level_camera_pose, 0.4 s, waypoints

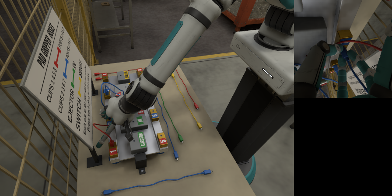R -133 553 419, -48 82 31, -69 -57 44, 14, tips 0 -13 146, 112 -37 129, 11 12 147, -11 12 147, -113 -37 129. Base. Camera 668, 1 73 69, 100 -1 0
R467638355452582531431443544014t500500500i500500500m500500500r500500500l500500500 B500500500

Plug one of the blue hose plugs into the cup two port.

R467640355452583529430444544024t500498501m463492478r539490476l499500499
